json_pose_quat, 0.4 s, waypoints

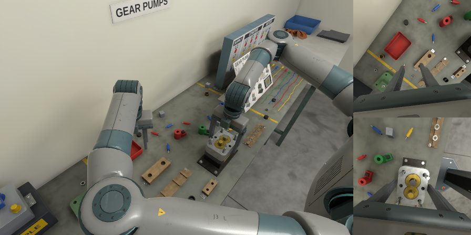R 463 -44 109, 0 0 -100, -100 0 0, 108. L 678 247 165, 2 -2 -100, -65 -76 0, 53. Base. Camera 271 525 777, 45 -56 -69, -76 -65 4
{"right": {"position": [0.463, -0.044, 0.109], "rotation": [0.001, 0.706, -0.708, 0.000], "gripper": 0.108}, "left": {"position": [0.678, 0.247, 0.165], "rotation": [0.006, 0.939, -0.343, 0.010], "gripper": 0.053}, "base": [0.000, 0.000, 0.000]}

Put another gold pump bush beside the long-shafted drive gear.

{"right": {"position": [0.472, -0.055, 0.180], "rotation": [0.002, 0.705, -0.709, 0.000]}, "left": {"position": [0.756, 0.303, 0.121], "rotation": [0.024, 0.937, -0.343, 0.056], "gripper": 0.044}}
